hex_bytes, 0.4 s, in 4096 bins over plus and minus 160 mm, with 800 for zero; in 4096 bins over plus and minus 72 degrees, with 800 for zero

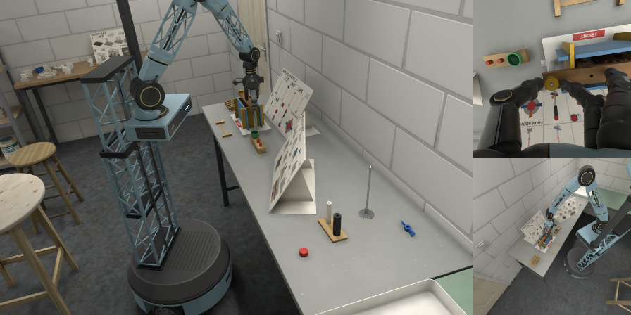R 2 852 1940, -1 100 -1, -6 1 100, 27, tips 0 -27 175, 30 103 172, 0 23 178, -30 103 172. Base. Camera 1034, -6 52 85, 99 11 0

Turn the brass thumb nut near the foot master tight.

7FF7F37F67ED7FE767C358007C78038008257E780084C8048008257E7800800800
